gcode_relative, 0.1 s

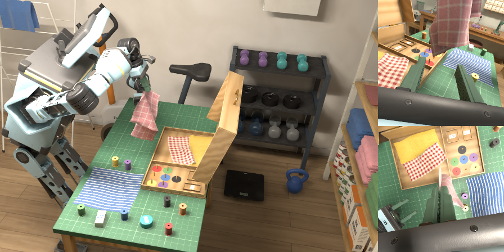R 518 -87 420, 37 2 -93, 0 -100 -2, 1. L 462 79 190, 35 -93 -15, -94 -35 -1, 49. Base. Camera 916 -1549 1280, -11 81 -57, 98 17 4

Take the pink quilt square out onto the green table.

T1 G91 G1 X0.0 Y0.0 Z0.0 A0.0 B0.0 C0.0 S0.5
T2 G91 G1 X3.0 Y-0.7 Z-2.2 A-0.7 B-0.3 C-0.8 S49.1
